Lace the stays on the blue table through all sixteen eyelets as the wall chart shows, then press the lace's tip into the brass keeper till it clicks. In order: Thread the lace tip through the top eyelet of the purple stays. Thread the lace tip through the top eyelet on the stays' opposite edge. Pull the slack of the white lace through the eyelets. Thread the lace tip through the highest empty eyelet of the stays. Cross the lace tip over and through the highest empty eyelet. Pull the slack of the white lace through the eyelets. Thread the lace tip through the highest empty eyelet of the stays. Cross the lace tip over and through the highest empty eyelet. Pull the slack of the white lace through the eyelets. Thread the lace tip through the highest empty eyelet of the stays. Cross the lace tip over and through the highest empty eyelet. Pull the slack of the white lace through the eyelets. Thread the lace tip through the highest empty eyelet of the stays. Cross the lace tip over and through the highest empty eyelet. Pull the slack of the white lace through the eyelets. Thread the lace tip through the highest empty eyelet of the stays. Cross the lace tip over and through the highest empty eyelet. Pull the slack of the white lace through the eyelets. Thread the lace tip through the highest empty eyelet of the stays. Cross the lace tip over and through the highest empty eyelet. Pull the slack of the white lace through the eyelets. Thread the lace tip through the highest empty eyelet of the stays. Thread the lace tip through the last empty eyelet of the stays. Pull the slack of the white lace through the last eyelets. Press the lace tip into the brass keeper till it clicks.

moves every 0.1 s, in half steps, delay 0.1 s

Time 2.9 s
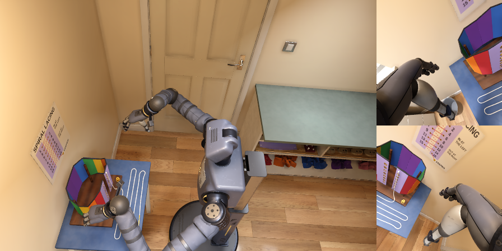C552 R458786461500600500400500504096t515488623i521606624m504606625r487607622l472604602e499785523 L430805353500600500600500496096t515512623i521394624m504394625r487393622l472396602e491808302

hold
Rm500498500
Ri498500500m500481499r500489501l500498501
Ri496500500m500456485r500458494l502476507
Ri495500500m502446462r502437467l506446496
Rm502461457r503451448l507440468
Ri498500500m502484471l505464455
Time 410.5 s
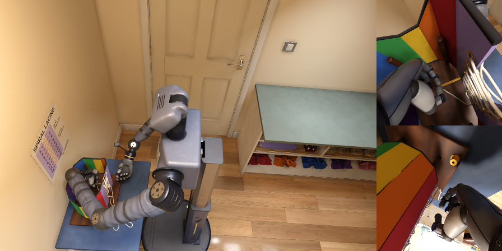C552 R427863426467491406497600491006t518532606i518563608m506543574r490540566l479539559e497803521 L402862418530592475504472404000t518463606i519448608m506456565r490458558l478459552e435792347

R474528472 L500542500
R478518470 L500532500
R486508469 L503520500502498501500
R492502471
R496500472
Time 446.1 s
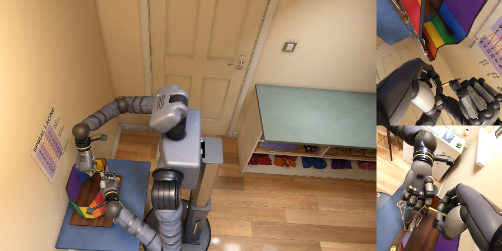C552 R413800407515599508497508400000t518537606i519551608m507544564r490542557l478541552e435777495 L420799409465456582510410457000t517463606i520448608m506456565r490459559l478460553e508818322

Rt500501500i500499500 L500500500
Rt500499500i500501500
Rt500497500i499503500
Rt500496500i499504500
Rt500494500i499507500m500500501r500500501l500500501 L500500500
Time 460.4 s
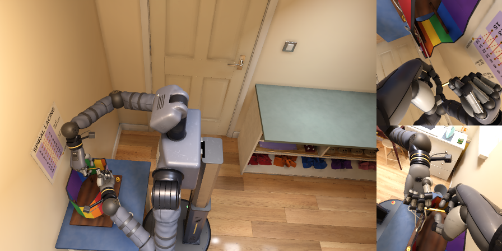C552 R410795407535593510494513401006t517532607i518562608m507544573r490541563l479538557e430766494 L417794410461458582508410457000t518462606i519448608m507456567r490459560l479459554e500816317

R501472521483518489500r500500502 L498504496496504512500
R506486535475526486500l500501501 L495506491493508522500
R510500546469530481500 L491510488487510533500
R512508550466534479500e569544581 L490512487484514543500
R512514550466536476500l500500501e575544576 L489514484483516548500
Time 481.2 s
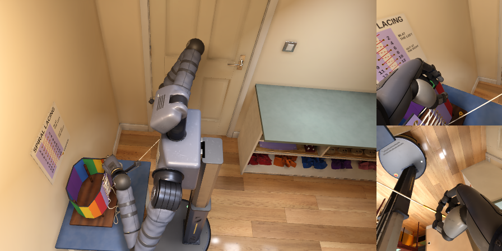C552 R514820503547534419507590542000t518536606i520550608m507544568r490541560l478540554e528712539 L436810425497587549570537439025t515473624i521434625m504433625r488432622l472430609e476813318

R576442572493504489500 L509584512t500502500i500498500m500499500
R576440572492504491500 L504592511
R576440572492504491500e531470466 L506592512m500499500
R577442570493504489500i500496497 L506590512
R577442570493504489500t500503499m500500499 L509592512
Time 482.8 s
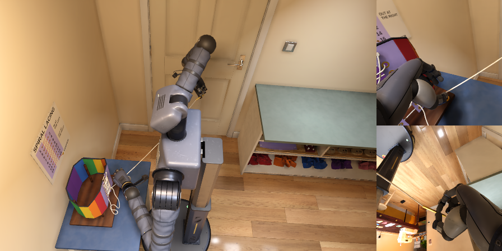C552 R546794532545520413522592532000t518536606i520550607m507544568r490541561l478540555e539697525 L439856431496587550571537440026t515474624i521433625m504432625r488432622l472430609e496819322

hold
hold
L500502500
L499514507502498501500
L499528514500498503500
L501536518500498503500
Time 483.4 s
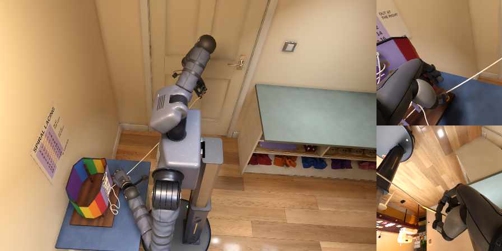C552 R546794532545520413522592533000t518536606i520550607m507544568r490541561l478540555e539697525 L439857432496586550571538441026t515474624i521433625m504432625r488432622l472430609e496819323

L501536518500498503500
L499534517500498503500
L498532516499498504500
L500520510
hold
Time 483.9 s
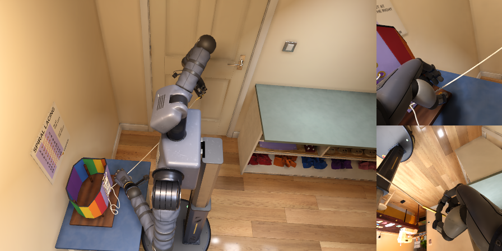C552 R546794532545520413522592533000t518536606i520550607m507544568r490541561l478540555e539697525 L439866437492586550571540442026t515474624i521433625m504432625r488432622l472430609e499822330

hold
Lt500497500i500503500m500503500r500504500l500504500
Li500504500m500504500r500505500l500505500
Lt500497500m500504500r500505500l500505500
Lt500497500i500504500m500504500r500505500l500506500
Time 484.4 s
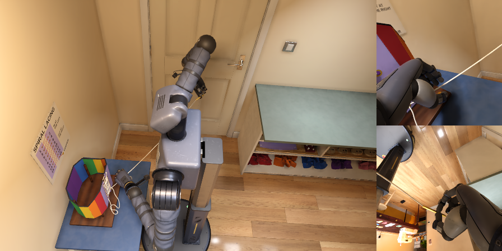C552 R546794532545520413522592533000t518536606i520550607m507544568r490541561l478540555e539697525 L439867437492586550571540442021t515471624i521436625m504435625r488436622l472434609e499822331

Li500504500m500504500r500505500l500506500
Lt500497500i500504500m500504500r500505500l500506500
Lt500497500i500504500m500504500r500505500l500506500
Lt500497500i500504500m500504500r500505500l500506500
Lt499497500i500504500m500504500r500505500
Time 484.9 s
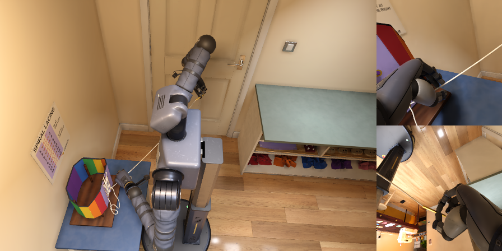C552 R546794532545520413522592533000t518536606i520550607m507544568r490541561l478540555e539697525 L439867437492586550571540442011t516467624i521442625m504442625r488444622l472444609e499822331

Lt499497500i500504500m500504500r500505500l501506500
Lt500497500i500505500m500505500r500505500l501505500
Lt500496500i500505500m500505500r500505500
Lt500496500i500505499m500505500
Rt501503499i500497499 Lt500496500i500505499m500505500
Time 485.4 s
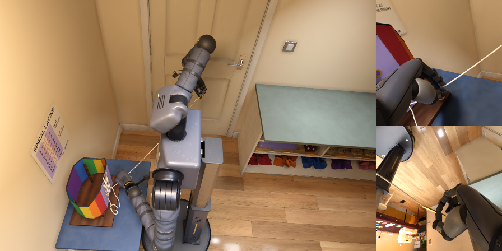C552 R546794532545520413522592532000t518536606i520550607m507544568r490541561l478540555e539697525 L439867437492586550571540442000t515463624i521448626m504449625r488452622l473451610e499822331

Lt500495500i500505499m500504500
Lt500495500
Lt500493500
Lt500494498m500503499
Lt501489496i499506498m501504498
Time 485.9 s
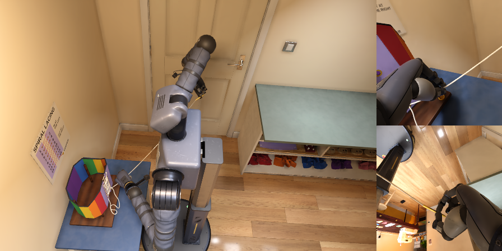C552 R546794532545520413522592532000t518536606i520550608m507544568r490541561l478540555e539697525 L439867437492586550571540442000t515461626i521450625m504452626r488453622l473451609e499822331

Lt501485495i499508497m501505498
Lt501485495i499508497m501504498
Lt502485495
hold
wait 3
R462534496507504518500 L501462496506504489500
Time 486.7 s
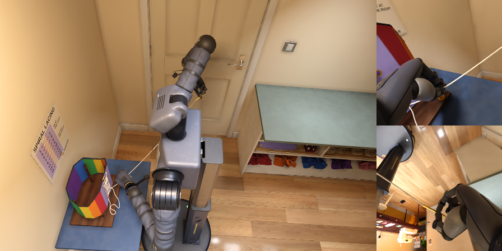C552 R546794532545520413522592533000t518536606i520550608m507544568r490541561l478540555e539697525 L439867437492586550571540442000t514461625i521451625m504453626r488453622l473451609e499822331

R423568491511508534500 L503422490513510477500
R406582488513510543500 L505404486514512473500
R406582488515512542500 L508406486514512473500
R407582486515512542500 L508404486515512471500e425460450
R410582489515512542500i500497497r500500499 L507404488513512470500e424456454
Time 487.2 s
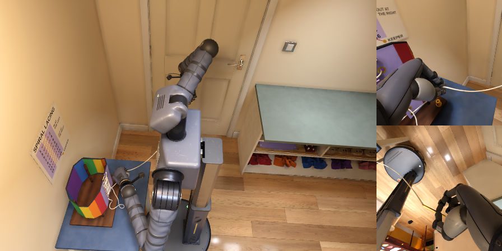C552 R527811530531538413499592540000t518536606i520550608m507544568r490541561l478540555e544705528 L441849435510581557573533440000t514461625i521451625m504453626r488453622l473451609e487817320

R410584489515512542500i500496497m500500499 L507404488513512470500
R409582487515512542500t500504498m500500498r499501498l500500499 L507406488514512473500
R411574484515508542500l500501498 L505404486515512474500
R413562481516502538500m500500498r500501498 L505398484515512474500
R418532472515490529500 L504392475516510477500
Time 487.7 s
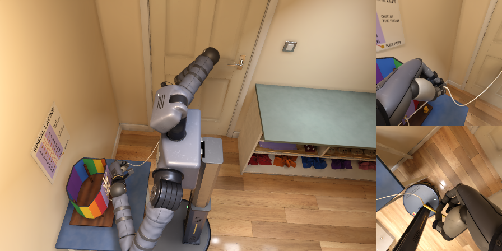C552 R502833527504556417470580552000t518536606i519550608m507544566r490542559l478541553e548721533 L444823432536568564574522436000t514461625i521451625m504453626r488453622l473451609e470805310

R423498463515478519500 L499388469518510481500
R427468454516468512500 L497384465518510481500
R429448445515460507500t501502499i501497498e457466513 L497380462519510482500
R429440442515454504500m500500501r500500501l501499501 L499380462518508483500
R433436443515454504500 L499380462518508483500
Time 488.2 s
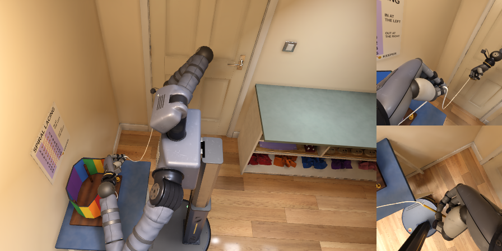C552 R481832517511567427445566552000t518536606i520550608m507544565r490542558l478541553e540721538 L444792424553550569571518432000t514461625i521451625m504453626r488453622l473451609e461792300

R433436443515454504500t500503499i500496497 L501378463518510483500
R438442447515458504500t500504499i500495497 L500388467518510483500
R460464467509474502500t500504498 L500430480511506489500
R486488489502490501500m500500499r500500499l500501499 L501474493
hold
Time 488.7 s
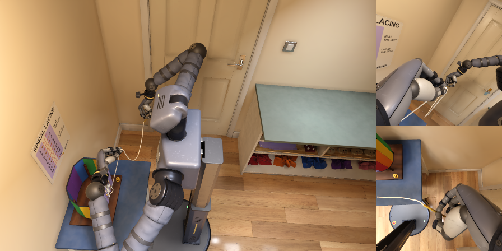C552 R466818505534576445427558536000t518536607i519550608m507544566r490542559l479540553e531719541 L444764415563532571569519430000t514461625i521451625m504453626r488453622l473451609e459784296

Rt500503499i501496497
Ri501497497m500500501r500500501l500499501
Rm500500502
R498498499r500499502l500499502 L498502499
R500498497 L498502499
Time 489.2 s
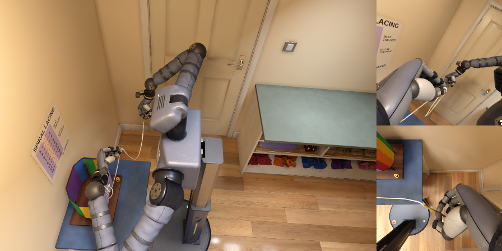C552 R466817505534576444427558535000t518536606i520550608m507544566r490542559l478540553e531719541 L445763415563532571569519430000t514461625i521451625m504453626r488453622l473451609e459784296

hold
L500500500
R500500500
hold
hold
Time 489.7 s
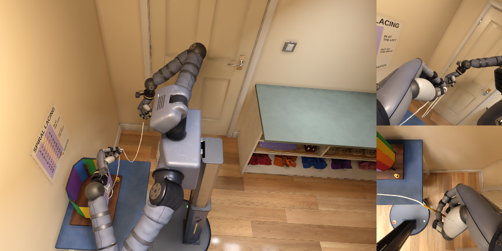C552 R466817504534576444427558535000t518536606i520550608m507544567r490541560l478540555e531719541 L444764415563532571569519430000t514461625i521451625m504453626r488453622l473451609e459784296

hold
hold
hold
hold
hold
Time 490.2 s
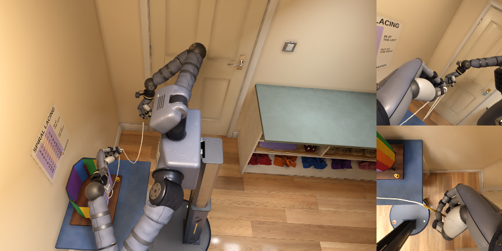C552 R466817504534576444427558535000t518536606i520550608m507544567r490541560l478540555e531719541 L444764415563532571569519430000t514461625i521451625m504453626r488453622l473451609e459784296

L500496500
L503492500
L503488500
L503488500
L503488500
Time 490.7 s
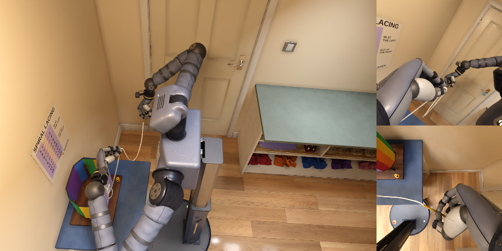C552 R466817504534576444427558535000t518536606i520550608m507544567r490541560l478540555e531719541 L445762415563532571569519430000t514461625i521451625m504453626r488453622l473451609e459784296

L503488500
L503488500
L503490500
L503490500
L503488500
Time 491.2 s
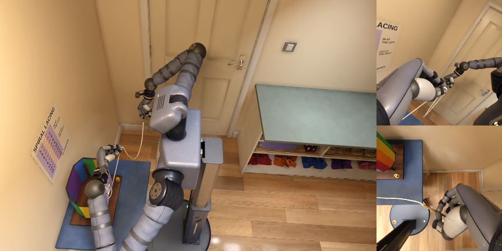C552 R466817504534576444427558535000t518536606i520550608m507544567r490541560l478540555e531719541 L445759415563532571569519430000t514461625i521451625m504453626r488453622l473451609e457782295

L503488500
L503488500
L504488498
L504488498
L503488500
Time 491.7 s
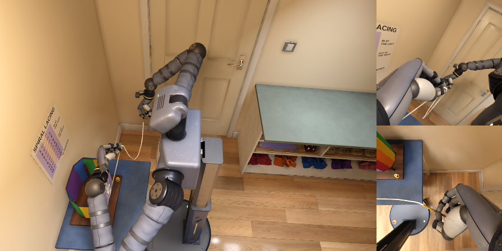C552 R466817504534576444427558535000t518536606i520550608m507544567r490541560l478540555e531719541 L446756415563532571569519430000t514461625i521451625m504453626r488453622l473451609e456781295

L503486500
L503486500
L500502500
hold
hold
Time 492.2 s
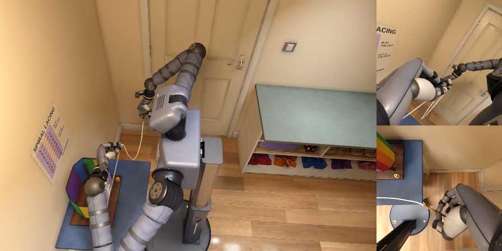C552 R466817504534576444427558535000t518536606i520550608m507544567r490541560l478540555e531719541 L446755415563532571569519430000t514461625i521451625m504452626r488453622l473451609e455780295

hold
hold
hold
hold
hold
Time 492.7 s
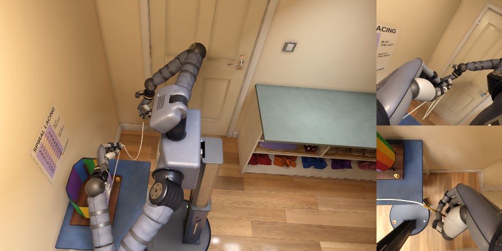C552 R466817504534576444427558535000t518536606i520550608m507544567r490541560l478540555e531719541 L446755415563531571569519430000t514461625i521451625m504453626r488453622l473451609e456780295

hold
hold
hold
hold
hold
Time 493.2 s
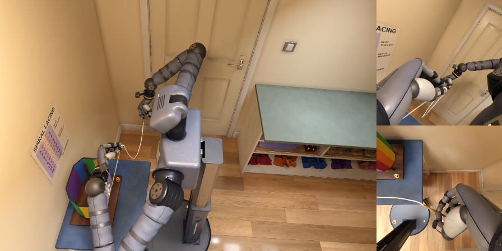C552 R466817504534576444427558535000t518536606i520550608m507544567r490541560l478540555e531719541 L446755415563532571569519430000t514461625i521451625m504453626r488453622l473451609e456780295

R473474476507482501500 L498532486491502511500
R444448451513462503500 L496564472483504522500
R430436440515454504500 L494578465480506525500
R429438438515454504500 L494578465482506527500
R433442436513452503500t499503499i500496497m500500501 L496578466481506528500
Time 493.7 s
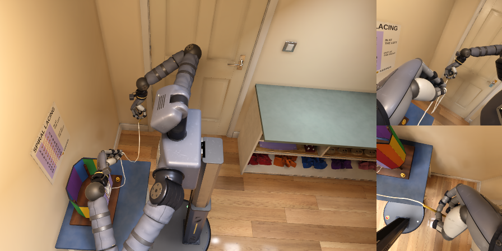C552 R457809497543580459419555523000t518536606i520550608m507544567r490541560l478540555e524726545 L446766410560546566565520427000t514461625i521451625m504453626r488453622l473451609e460780292

R441448436510452503500 L497578468479506527500
R449462432505454506500i501495497m500500499r499501499l501501499 L498578470479506527500
R455478424500454510500t500504498i501494496r499501498 L499578469481506528500
R460490418496454512500t500503499i501495497m500500498l500501498 L499578466481506528500
R465498415491454511500t500502499i501496497l500500499 L499578466479506527500
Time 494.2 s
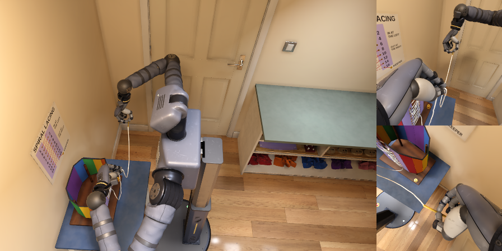C552 R442797480550585486413549490000t518536606i519550608m507544567r490542559l479541554e496748548 L444788401548570553555522420000t514460625i521451625m504453626r488453622l473451609e468779287

R469502413489454511500m500500501r500500501l500499501e409548467 L497580468479506527500
R469504413490454513500 L499580469479506527500
R468504414490454513500 L499578469481506528500
R471504414489454511500 L499578469481506528500t502486495
R471502414487454513500 L499580469481506528500t501495498i500499500m499495500r499492501l498494501
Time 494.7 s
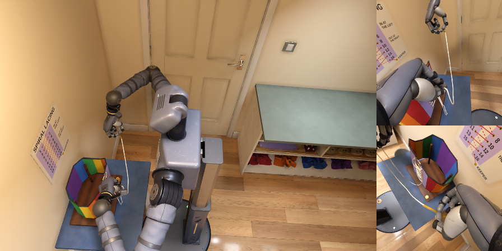C552 R433798458544590499422538450000t518536606i519550608m507544567r490542560l478540554e470762539 L443810392531588536545520413000t514460625i521451625m504453626r488453622l473451609e475778283

R471502414489454514500 L499580469479506527500t501512500i500482502m499482501r499481501l497479502
R471504414490454513500t500503499i501495497 L499580469479506527500t501524500i500473501m500473502r499470501l499472500
R469504415490454513500l501500499 L499580469481506528500t501525500i499476500m500474501r501480500l501479499
R469502415487456513500t500504498m500500499r500500499l501501499 L500580470481506528500t500515499i500486498m500486498r501492498
R469502415487456513500i501495496m500500498r500500498 L500574470482504527500i500494499m500494498r501495498l502494499
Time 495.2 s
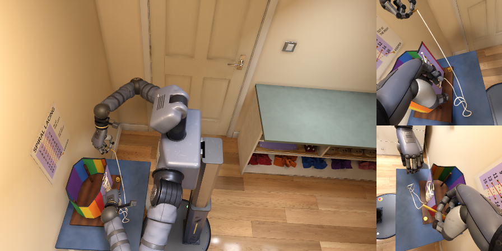C552 R424799435532594507447524418000t518536606i520550608m507544567r490542560l478540554e451770522 L442832383509598518536514408038t515480625i521427627m504427628r487425623l471424610e481779282

R469502415490454513500l500501499 L502546481488502516500i500497499l501496499
R469502415490454513500 L501516493r500496500
R469504415487454513500
R472504422489458511500e463500431
R484502452494474508500
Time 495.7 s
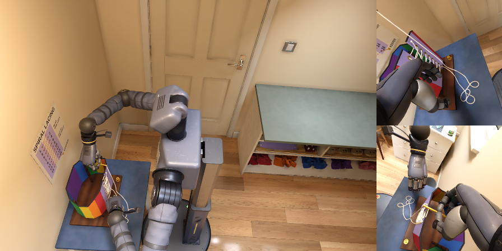C552 R415800413518598508484511402000t518536606i520550608m507544565r490542558l478541553e437774502 L441842379497600509533509406050t515486624i521421625m504421626r488420621l472418609e484780282

R495500484
R502500501499498502500i501495497
Rt499502499i500496497
Rm499500501r500500501l501499501
Ri501496497m499500502r500500502
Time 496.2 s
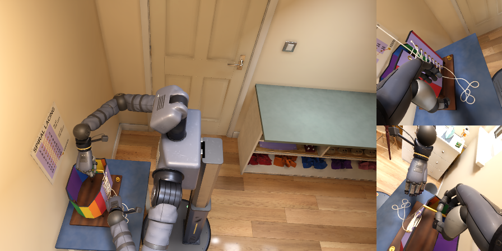C552 R413800407513599508496508400000t518536606i519550608m507544565r490542558l478541553e434773496 L441842379497600509533509406050t515486624i521421625m504421626r488420621l472418609e484781282

Rl501499502
R501498498
Lt500502501i500497501m500503499
Lt500509501i498489501m500517491r500511496l501504500
Lt500518500i496482500m501529475r501530482l503521495
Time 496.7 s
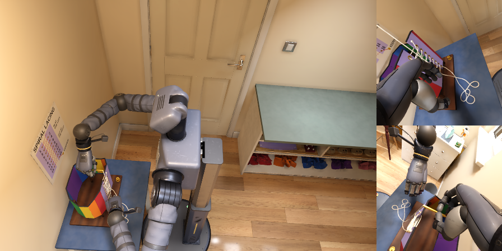C552 R413800406513599508496508400000t518536606i520550608m506544567r490542560l479540555e434773497 L441842379497600509533509406051t515486624i521420626m504421625r488420621l472418609e484781282

Lt500521499i495483499m502530460r502536462l507540477
Lt500517498i496485497m503517465r501525454l505536457
Li498492498r501509466l503516461
Lm500502492r501501485l500502477
Lm500500495r501500495
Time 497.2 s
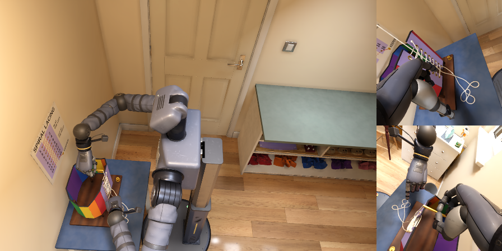C552 R413800406513599508496508400000t518536606i520550608m506544567r490542560l479540555e434773497 L441842379497600509533510406070t515511623i515395624m506457580r489460571l479462568e484781282

Lm500499496l501500496
hold
L499496502501494496500t500489502i500506502
R500500500 L495484506503478482500t500484501i500512502
L491474511505462471500t500486499i500512501
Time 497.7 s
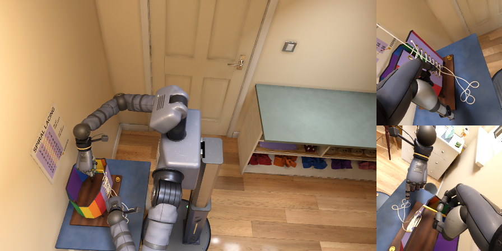C552 R413800406513599508496508400000t518536606i520550608m506544567r490542560l479540555e434773497 L441842379498600509534509407068t515509624i515396624m506456575r490460566l479461559e484781282

L491470515506456466500t500491494i500511496
L492470514506456466500t500490488i500510490e490512510
L490470513506456466500t501490485i501512483
L491470511505454468500t501490488i501511487
L491470511505454468500t501488494i501510493
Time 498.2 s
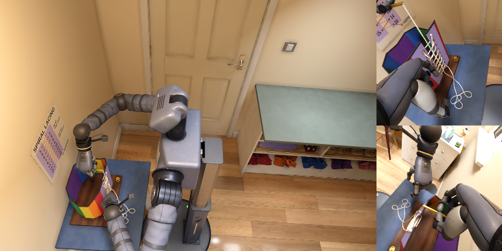C552 R413800406513599508496508400000t518536606i520550608m506544567r490542560l479540555e434773497 L440835382522596518568498426034t516487613i516419615m506456575r490460566l479461559e482784284

L491470511506456466500t501490497i501510498
L491472511504456465500t501489499i501512499
L494472511504456465500t501493500i501505500
L494472511506456466500i501505500
L494472511506456466500t500498500i500501500
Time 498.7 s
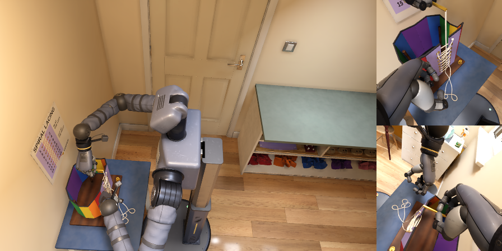C552 R413800406513599508496508400000t518536606i520550608m506544567r490542560l479540555e434773497 L438826386539585535588476459011t517471607i517435608m506456574r490460566l479461559e480789288

L494472511506456466500t499505499i500504499m500500499r500499499
L494472511506456466500t500503500i500502500m500500499r500499500
L494472511504456465500t500501500i500501500
L496472512504456465500t500496499i500502499r500500499l500500499
L497472510505456468500t500496500i500501500m500500501r499500500l500500501
